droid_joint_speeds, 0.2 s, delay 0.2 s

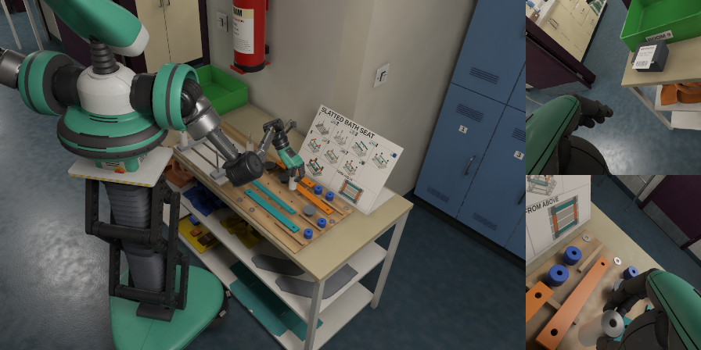R joints -9 37 7 91 5 -103 115, 284 -539 112, 0 0 -100, -54 -84 0, 24, tips 15 27 124, 24 67 125, 7 66 125, -10 40 57, -21 40 52. L joints 23 123 -50 138 57 -24 58, 329 378 331, 0 0 -100, -100 -1 0, 96, tips 15 12 123, 21 -106 124, 4 -106 125, -13 -107 122, -28 -104 102. Torso joints 419. Base. Camera -1022 -634 1220, 75 13 -65, 18 -98 2

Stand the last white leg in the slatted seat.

[-0.29, 0.05, -0.11, 0.67, -0.05, -0.03, -0.20, 0.91, 0.000, 0.000, 0.000, 0.000, 0.000, 0.000, 0.000, 0.000, 0.000, 0.000, 0.000, 0.000, 0.000, 0.000, 0.000, 0.00, 0.00, 0.00, 0.00, 0.00, -0.01, 0.00, 0.00, 0.000, 0.000, 0.000, 0.000, 0.000, 0.000, 0.000, 0.000, 0.000, 0.000, 0.000, 0.000, 0.000, 0.000, 0.000, 0.000, 0.000, 0.000, 0.00]
